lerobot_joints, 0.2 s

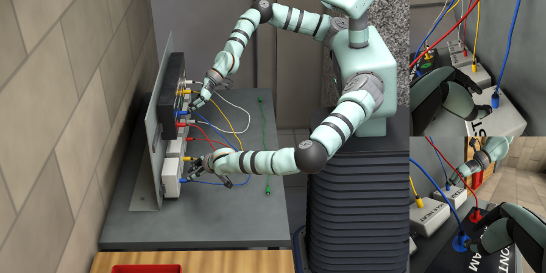R joints 114 34 -104 86 52 -24 19, 622 78 240, 79 1 -61, -1 100 0, 10, tips 14 23 104, 13 55 106, 5 37 54. L joints 59 68 -68 87 -59 18 63, 624 260 78, 78 -1 -63, 0 100 -1, 14, tips 13 -20 104, 13 -58 105, 6 -37 62. Torso joints 245. Base. Camera 418 1623 1117, 9 -83 -54, -100 -6 -7
{"right_j1.pos": 114.4, "right_j2.pos": 34.3, "right_j3.pos": -103.9, "right_j4.pos": 86.0, "right_j5.pos": 52.4, "right_j6.pos": -24.1, "right_j7.pos": 19.1, "right_grip.pos": 13, "right_thumb_x.pos": 14.1, "right_thumb_y.pos": 23.2, "right_thumb_z.pos": 104.3, "right_index_x.pos": 13.5, "right_index_y.pos": 55.4, "right_index_z.pos": 105.6, "right_middle_x.pos": 5.3, "right_middle_y.pos": 37.3, "right_middle_z.pos": 54.0, "left_j1.pos": 59.5, "left_j2.pos": 68.1, "left_j3.pos": -68.0, "left_j4.pos": 86.8, "left_j5.pos": -58.9, "left_j6.pos": 18.4, "left_j7.pos": 62.8, "left_grip.pos": 18, "left_thumb_x.pos": 12.6, "left_thumb_y.pos": -20.5, "left_thumb_z.pos": 104.3, "left_index_x.pos": 13.2, "left_index_y.pos": -57.8, "left_index_z.pos": 105.1, "left_middle_x.pos": 5.5, "left_middle_y.pos": -36.8, "left_middle_z.pos": 62.0, "t1.pos": 245.3, "forward.pos": 0.0, "left.pos": 0.0, "turn_left.pos": 0.0}

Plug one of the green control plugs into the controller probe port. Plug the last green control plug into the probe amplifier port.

{"right_j1.pos": 113.6, "right_j2.pos": 37.1, "right_j3.pos": -100.3, "right_j4.pos": 93.8, "right_j5.pos": 50.3, "right_j6.pos": -33.2, "right_j7.pos": 25.9, "right_grip.pos": 17, "right_thumb_x.pos": 13.5, "right_thumb_y.pos": 20.0, "right_thumb_z.pos": 104.3, "right_index_x.pos": 12.9, "right_index_y.pos": 58.6, "right_index_z.pos": 105.6, "right_middle_x.pos": 5.4, "right_middle_y.pos": 35.7, "right_middle_z.pos": 60.2, "left_j1.pos": 66.1, "left_j2.pos": 74.8, "left_j3.pos": -78.3, "left_j4.pos": 96.6, "left_j5.pos": -61.9, "left_j6.pos": 9.5, "left_j7.pos": 76.4, "left_grip.pos": 17, "left_thumb_x.pos": 12.8, "left_thumb_y.pos": -20.4, "left_thumb_z.pos": 104.3, "left_index_x.pos": 13.1, "left_index_y.pos": -57.9, "left_index_z.pos": 105.0, "left_middle_x.pos": 5.5, "left_middle_y.pos": -36.9, "left_middle_z.pos": 61.3, "t1.pos": 245.3, "forward.pos": 0.0, "left.pos": 0.0, "turn_left.pos": 0.0}
